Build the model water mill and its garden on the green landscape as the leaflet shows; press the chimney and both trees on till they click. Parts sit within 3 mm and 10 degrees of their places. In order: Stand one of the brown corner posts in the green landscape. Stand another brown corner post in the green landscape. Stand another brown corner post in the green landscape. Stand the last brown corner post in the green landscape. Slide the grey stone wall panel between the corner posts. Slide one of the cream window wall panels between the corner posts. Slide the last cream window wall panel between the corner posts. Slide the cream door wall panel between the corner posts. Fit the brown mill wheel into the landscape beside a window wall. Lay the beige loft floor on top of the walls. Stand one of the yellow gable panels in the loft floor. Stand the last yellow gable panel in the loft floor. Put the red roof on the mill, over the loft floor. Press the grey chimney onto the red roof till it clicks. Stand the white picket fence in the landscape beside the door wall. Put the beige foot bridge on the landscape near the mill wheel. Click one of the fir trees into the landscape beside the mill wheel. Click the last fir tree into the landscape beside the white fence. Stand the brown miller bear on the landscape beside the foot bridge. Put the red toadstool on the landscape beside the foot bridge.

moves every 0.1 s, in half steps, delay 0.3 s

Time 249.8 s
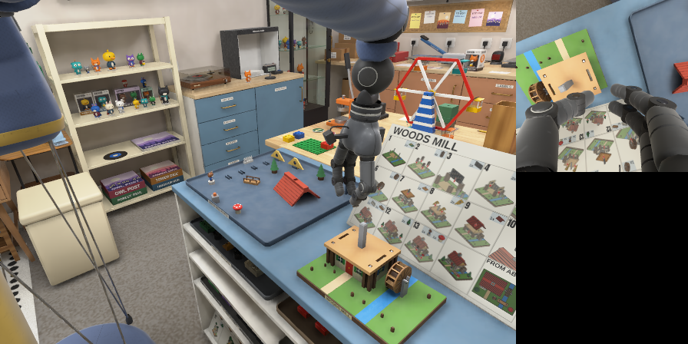C525 R547592415491600504476494597023t500476676i515523678m485522678e490477328

R478498593496468506500e553502610
R476500587494468506500e550488616
R476500593494466506500e546482621
R473498598494464506500e545478633
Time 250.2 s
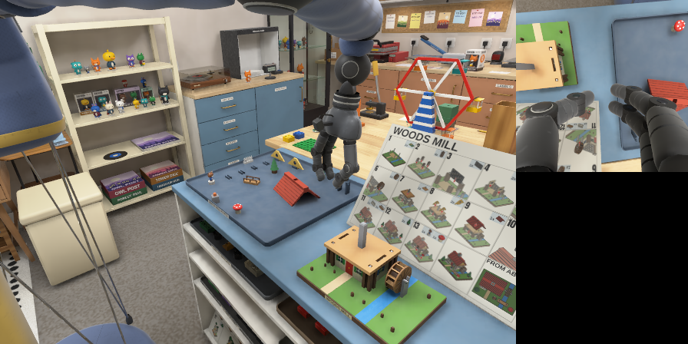C525 R542592437486599498453495588023t500476676i515523678m485522678e501481347

R473500598494462506500e541468641
R472498596494462504500
R474498594492462503500e526444656
R472500592492462503500e517426667
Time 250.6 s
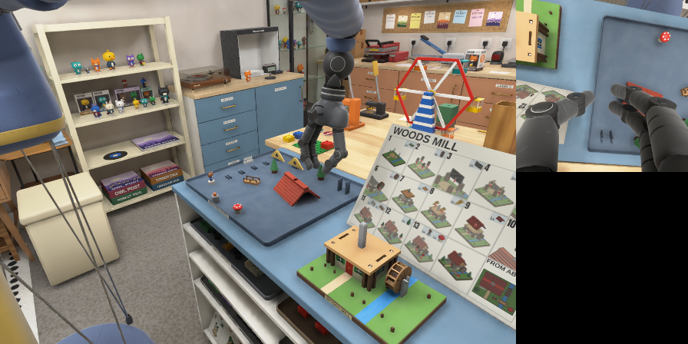C525 R537593457483598490433496574023t500476676i515523678m485522678e511476370

R476494597492462501500e509440667
R474496596492462501500
R472500592492462501500
R472504592492462501500
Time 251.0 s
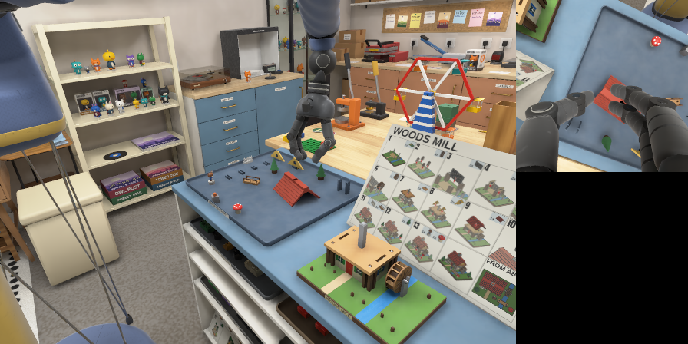C525 R533593474483597481417496556023t500476676i515523678m485522678e516463399

R472502594492462501500
R470502596490464499500e475510643
R470500596490462497500e467508642
R469498600492462497500e459510642
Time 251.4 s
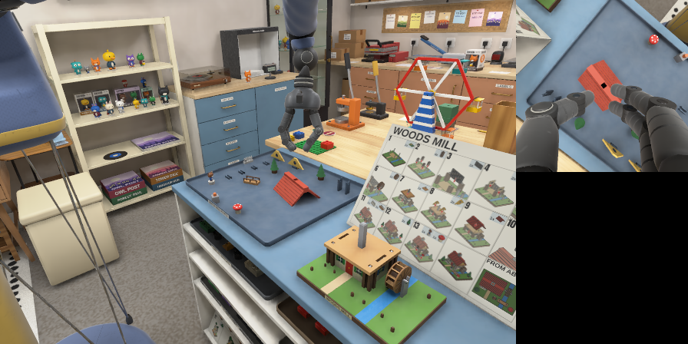C525 R527593496489595471404498528023t500476676i515523678m485522678e515459427

R469500600492462497500
R469500602492462497500
R467500604492462497500
R467502606492464495500e431522632
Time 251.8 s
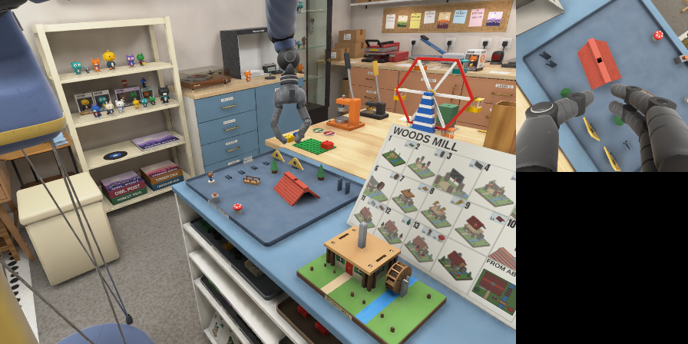C525 R522594517498593462400498501023t500476676i515523678m485522678e509458455

R467504608492464493500e423524629
R467510610494464494500e420536623
R467518608494466496500e416546615
R472534592494470496500e419548601
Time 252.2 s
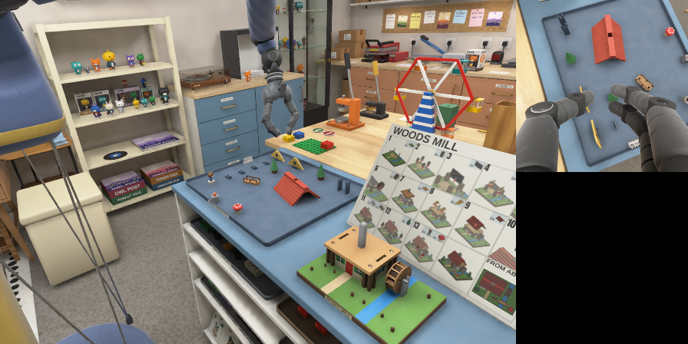C525 R518594536508591458403498477023t500476676i515523678m485522678e497459481

R478556565496474494500e426548585
R488566535498478494500e448554557
R493558512500484496500e474554530
R496542498500492498500
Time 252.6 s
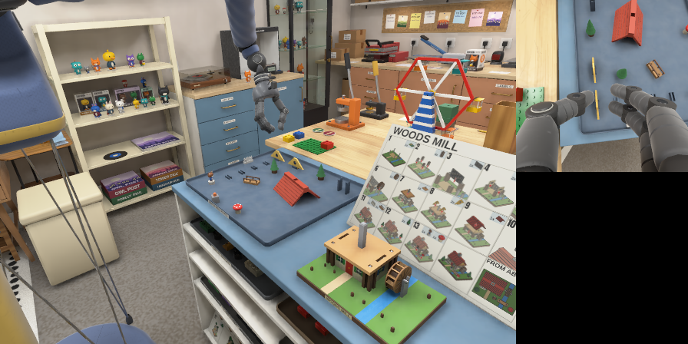C525 R511598561523588458413499451023t500476676i515523678m485522678e480463505

R498518496
hold
hold
hold
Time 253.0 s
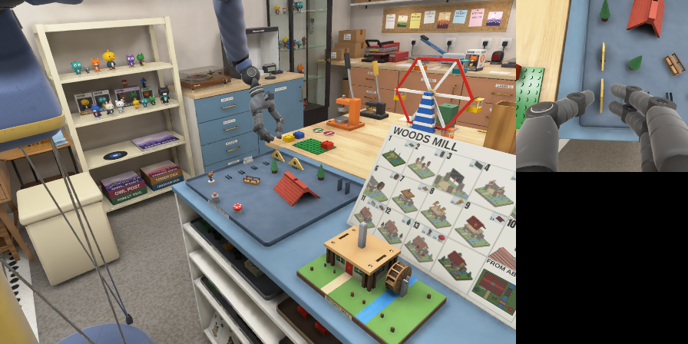C525 R510609566529586459419500442023t500476676i515523678m485522678e472469513

hold
hold
R498500496
hold
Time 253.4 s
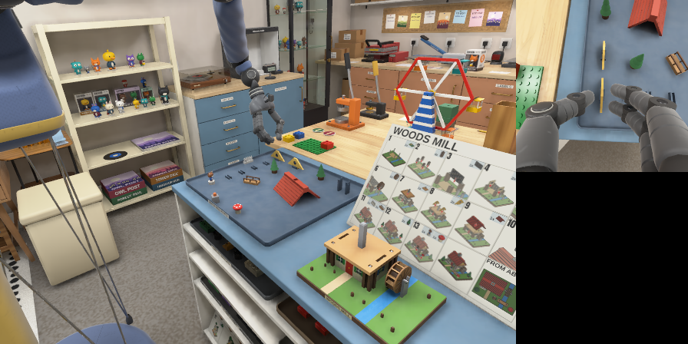C525 R510611565530586459419501441023t500476676i515523678m485522678e473470513

hold
hold
R500514494t500501500
R503530492500498500500t500505499i500497499m500496499
R503548490t500501500i500499500m500499500
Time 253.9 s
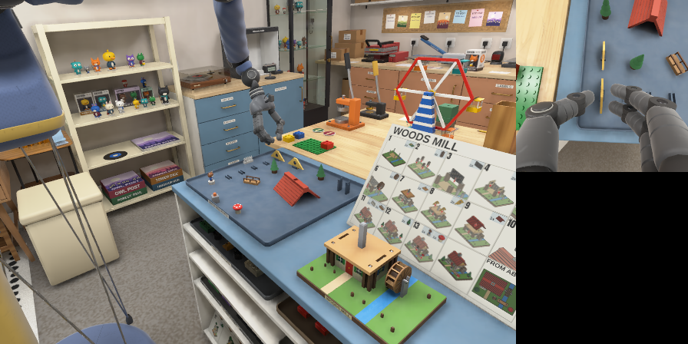C525 R510611565530586459419501441023t500476676i515523678m485522678e473470512

R501552492500498500500t500506498i500495499m500495499
R500546494t500501500i500500501m500499500
R498532498t500505498i500497499m500496499
R496518498t500497502i500501501m500502501
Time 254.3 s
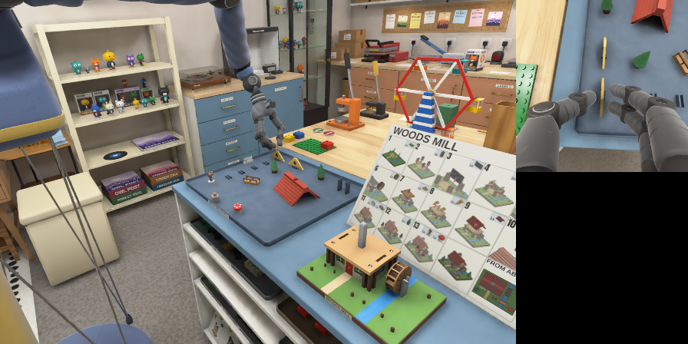C525 R511618564530586459419500441019t500479676i515521677m485520677e473474512

hold
Rt500496502
Rt500498500
Rt500505500i500496500m500496500
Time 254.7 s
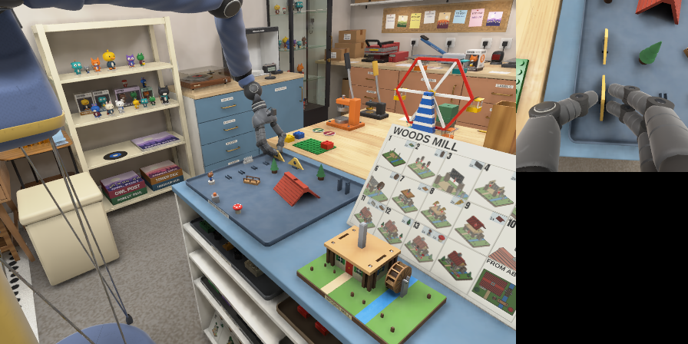C525 R512624563530586460420500440016t500481676i515520678m485518677e472480513

R496498500i500495500m500495500
Rt500505500i500495500m500495500
Rt500506500i500495500m500495500
Rt500505500i500495500m500495500
Rt500505500i500495500m500495500
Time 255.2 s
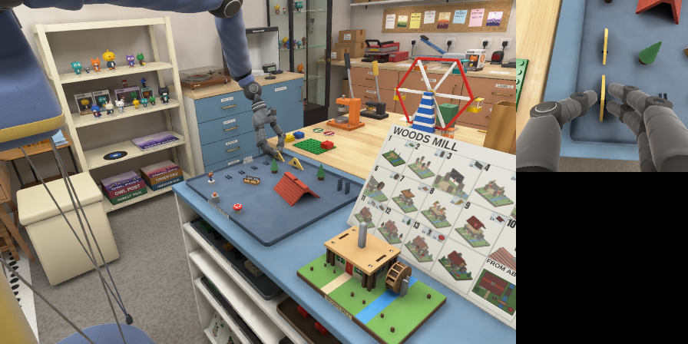C525 R512624563530586460420500440016t500481677i515519678m485519678e472480513

Rt500505500i500494500m500495500
Rt500504498i500497498m500497498
Rt500512494i500492496m500491496
Rt500519490i500486493m500485493
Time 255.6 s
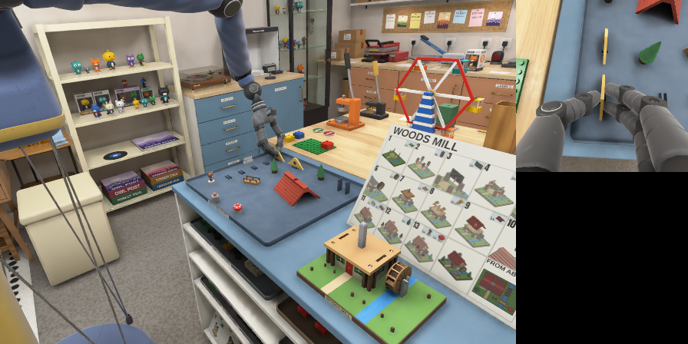C525 R511624563530587460420500440003t500487677i515513679m485512678e472480513

Rt500520490i500484493m500484493
Rt500520490m500483493
hold
hold
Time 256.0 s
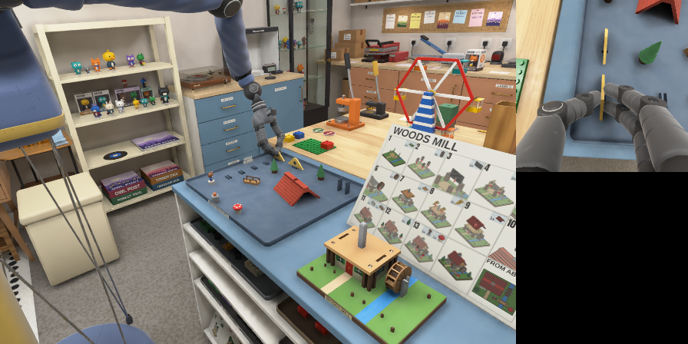C525 R511624563530587460420500440000t500489676i515512678m485512678e472480513

R496474498
R496446498500498500500
R498414494500492500500
R499398486500488500500e521428479
R502388476500486500500e526416470
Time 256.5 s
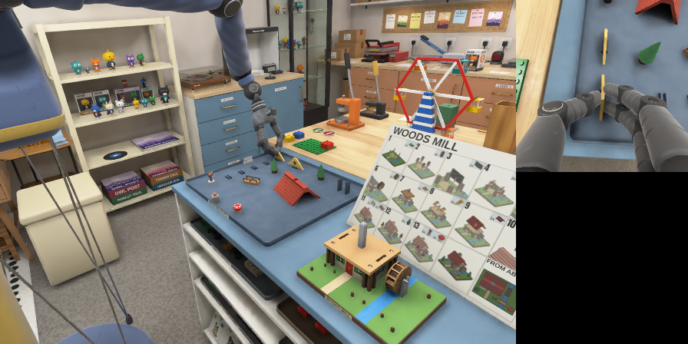C525 R511624563530586460420500440000t500490676i515511678m485511678e472479512

R504390464498484502500
R508406442498482502500
R517412427498480502500
R520444405498480502500
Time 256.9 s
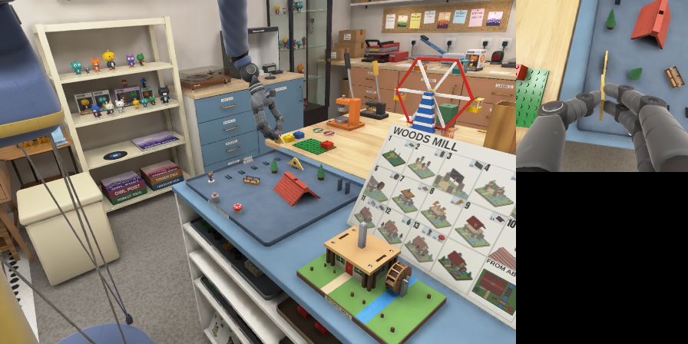C525 R512605562533587463424501435000t500490676i515511678m485511678e478459507

R523466395498480502500
R523484387498478500500e552472407
R523494387498478500500e548478407
R523500387496478502500e546484403
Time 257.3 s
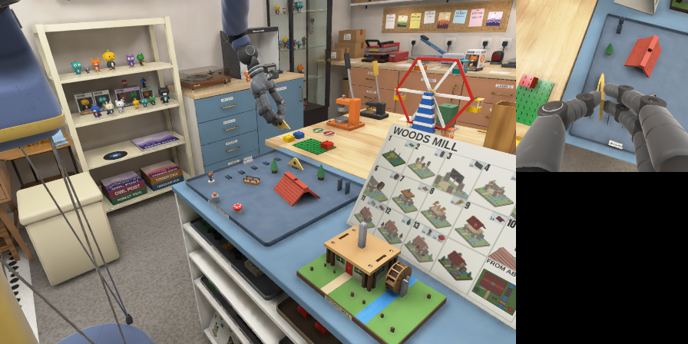C525 R516585546538587468436501424000t500490676i515511678m485511678e488440490

R523502387498476502500
R524500385498474502500
R524500385498474502500
R521502387498476502500
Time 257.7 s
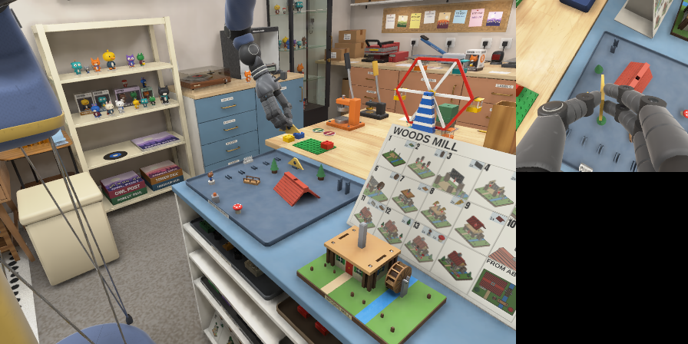C525 R521583526543587474447500415000t500490676i515511678m485511678e498432470

R521502391498476500500
R519502397500476500500e538530350
R518500403500478500500e535544336
R518502407500480500500e527550335
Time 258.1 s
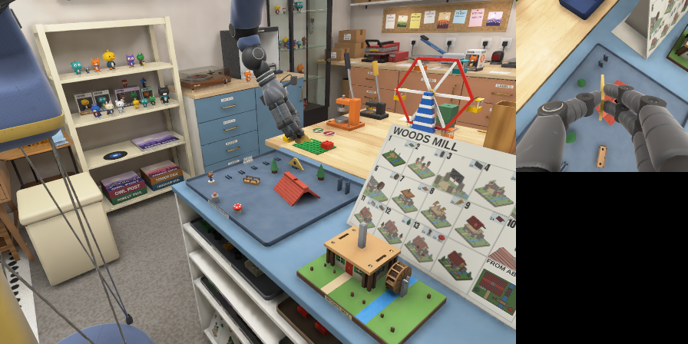C525 R527584499546587482466499406000t500490676i515511678m485511678e506428445

R518502413498480500500e517552341
R516500417498480500500e507552340
R513500419498480500500e497554339
R513500421500482500500e485556335
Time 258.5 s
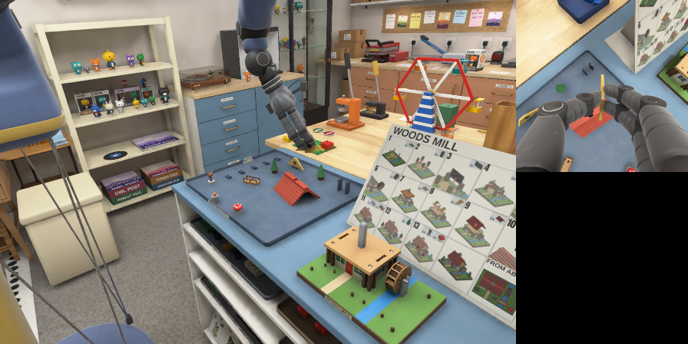C525 R532584479549587490483499402000t500490676i515511678m485511678e511432413

R513502421500482500500e475564336
R515502425500482500500e466564343
R515500429500484500500e458568349
R513500431500484500500
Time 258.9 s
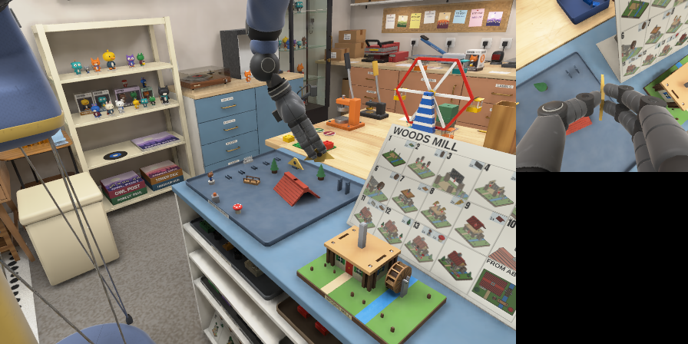C525 R536584461549587497497498400000t500490676i515511678m485511678e510440381

R510502433500484500500
R510500435500486498500
R512500437500486498500
R512502437500486500500
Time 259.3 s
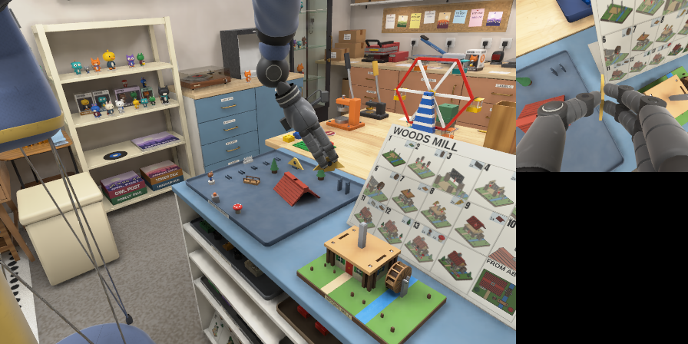C525 R540585446549587503510498400000t500490676i515511678m485511678e501453349

R510502433500484500500
R513500431500484500500e418578406
R513502425500484500500e419556420
R518502413500482498500e411542422
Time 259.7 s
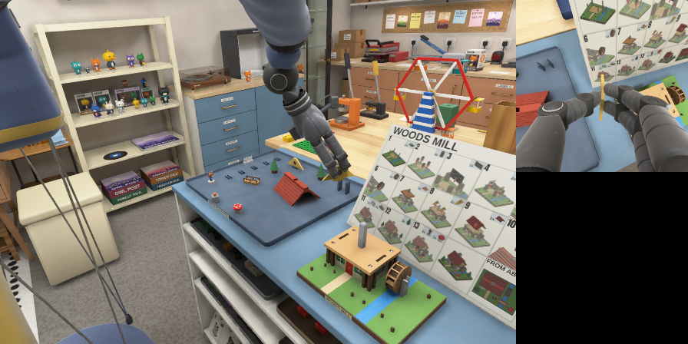C525 R543585434549587507519497402000t500490676i515511678m485511678e487469324

R521500401500482498500e403546421
R521502395500480500500e406548434
R523506395500480500500e415542446
R517508423500486498500e446524468
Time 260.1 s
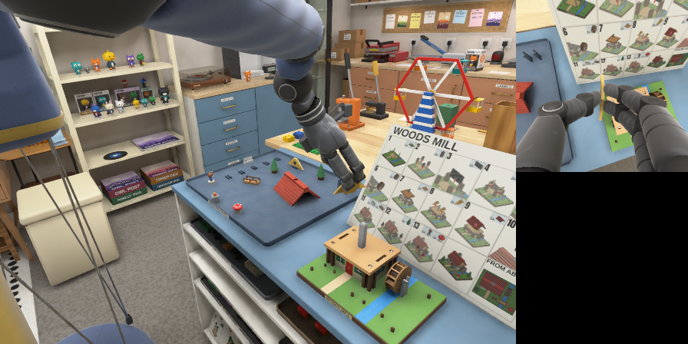C525 R547586418547587512530497405000t500490676i515511678m485511678e467484304

R509506458500494498500e481512491
R503506482500496500500e500502500
R501506486
R499506484500498498500
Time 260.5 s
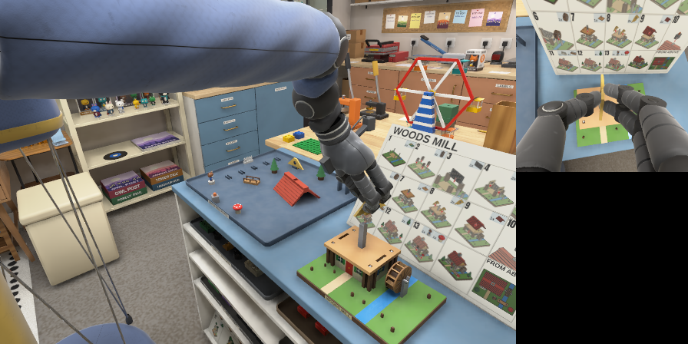C525 R552587395545587520544497410000t500490676i515511678m485511678e447493291

R499504480500498498500
R499504480500496500500
R501506480500496500500
R503506480e514478503
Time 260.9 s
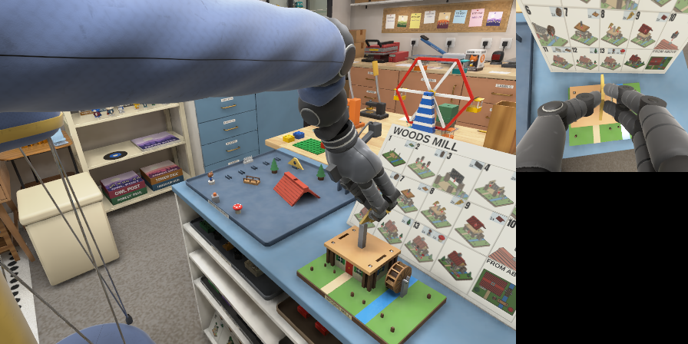C525 R554588391545587520546497411000t500490676i515511678m485511678e444494290

R501506482500498500500e522454503
R501506486500496500500t500519491m500483492e530438506
R499514490500496500500e535436510
R499520492500496500500e541442517
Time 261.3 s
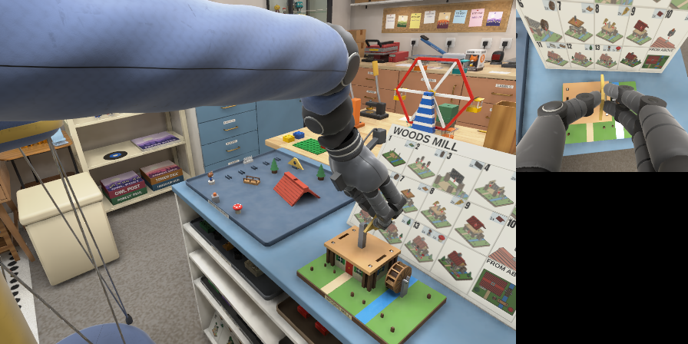C525 R555590386545587521548497412000t500490676i515511678m485511678e442493288

R498524496500496500500e545446521
R498524494e545452523
R496524496500496498500e544454525
R496524494e546458527
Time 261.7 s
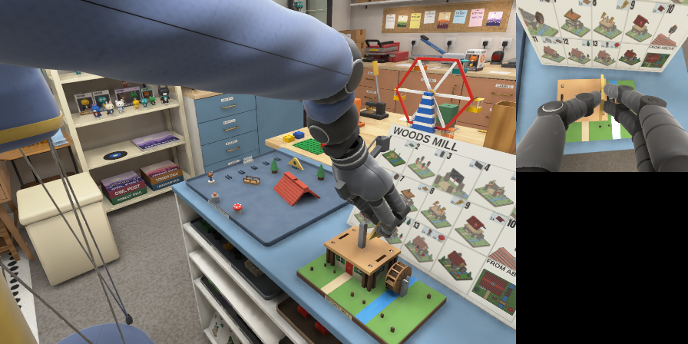C525 R555593384544587523551497414000t500490676i515511678m485511678e445481288

R496524494500496498500e546462531
R494534498500496500500e550476533
R496536500e552486535
R496526500e542496529
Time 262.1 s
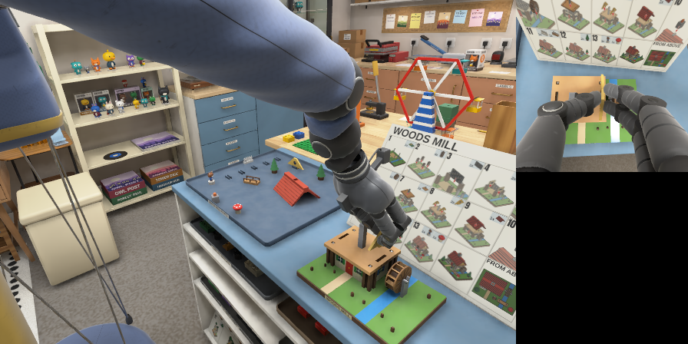C525 R556598383544587524553496415000t500490676i515511678m485511678e450471290

Re529504520
hold
hold
hold
